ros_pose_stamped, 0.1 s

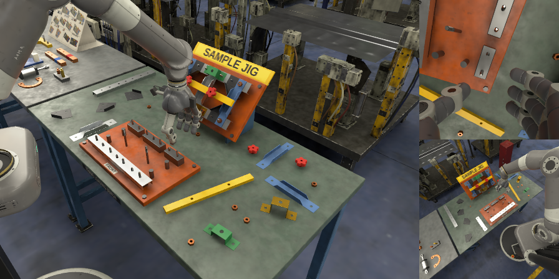R 601 101 146, 0 0 -100, 81 58 0, 59, tips 0 -42 175, 30 40 178, 0 40 178, -30 41 178. Base. Camera 300 -781 812, 34 72 -60, 91 -42 1
pose: {position: {x: 0.6005, y: 0.1014, z: 0.1459}, orientation: {x: -0.456, y: -0.890, z: 0.000, w: 0.000}}
gripper: {position: 0.0588}
thumb: {thumb_x: 0.0000, thumb_y: -0.0418, thumb_z: 0.1754}
index: {index_x: 0.0303, index_y: 0.0405, index_z: 0.1780}
middle: {middle_x: 0.0000, middle_y: 0.0403, middle_z: 0.1780}
ring: {ring_x: -0.0303, ring_y: 0.0405, ring_z: 0.1779}
base: {forward: 0.0000, left: 0.0000, turn_left: 0.000}

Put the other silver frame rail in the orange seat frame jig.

pose: {position: {x: 0.6004, y: 0.1017, z: 0.1461}, orientation: {x: -0.456, y: -0.890, z: 0.000, w: 0.000}}
gripper: {position: 0.0594}
thumb: {thumb_x: 0.0000, thumb_y: -0.0418, thumb_z: 0.1755}
index: {index_x: 0.0303, index_y: 0.0403, index_z: 0.1780}
middle: {middle_x: 0.0000, middle_y: 0.0401, middle_z: 0.1780}
ring: {ring_x: -0.0303, ring_y: 0.0404, ring_z: 0.1779}
base: {forward: 0.0024, left: 0.0000, turn_left: 0.010}
